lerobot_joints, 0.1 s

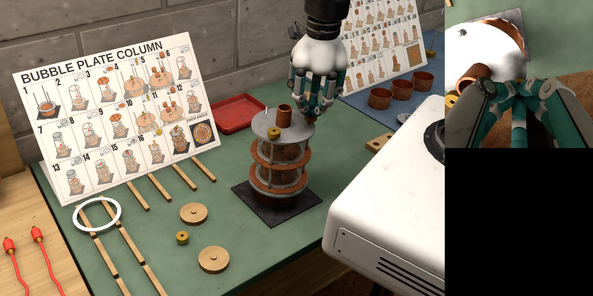R joints 23 8 139 0 33 150, 369 -134 235, -1 0 -100, -99 -12 1, 10, tips 0 -13 147, 12 -4 147, 8 11 147, -7 11 147, -13 -4 147. Torso joints 814. Base. Camera 38 544 679, 51 -62 -60, -77 -64 0
{"j1.pos": 23.4, "j2.pos": 7.6, "j3.pos": 139.5, "j4.pos": -0.2, "j5.pos": 33.1, "j6.pos": 150.2, "grip.pos": 7, "thumb_x.pos": 0.0, "thumb_y.pos": -13.0, "thumb_z.pos": 146.9, "index_x.pos": 12.0, "index_y.pos": -3.9, "index_z.pos": 146.6, "middle_x.pos": 7.8, "middle_y.pos": 10.9, "middle_z.pos": 147.1, "ring_x.pos": -7.5, "ring_y.pos": 10.7, "ring_z.pos": 146.7, "little_x.pos": -12.7, "little_y.pos": -3.8, "little_z.pos": 146.7, "t1.pos": 813.5, "forward.pos": 0.0, "left.pos": 0.0, "turn_left.pos": 0.0}

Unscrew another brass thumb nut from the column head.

{"j1.pos": 23.3, "j2.pos": 7.9, "j3.pos": 139.9, "j4.pos": -0.3, "j5.pos": 32.0, "j6.pos": 167.8, "grip.pos": 6, "thumb_x.pos": 0.0, "thumb_y.pos": -12.7, "thumb_z.pos": 147.0, "index_x.pos": 11.3, "index_y.pos": -4.3, "index_z.pos": 146.7, "middle_x.pos": 7.4, "middle_y.pos": 11.1, "middle_z.pos": 147.6, "ring_x.pos": -7.8, "ring_y.pos": 10.5, "ring_z.pos": 146.4, "little_x.pos": -11.9, "little_y.pos": -3.5, "little_z.pos": 146.4, "t1.pos": 813.5, "forward.pos": 0.0, "left.pos": 0.0, "turn_left.pos": 0.0}
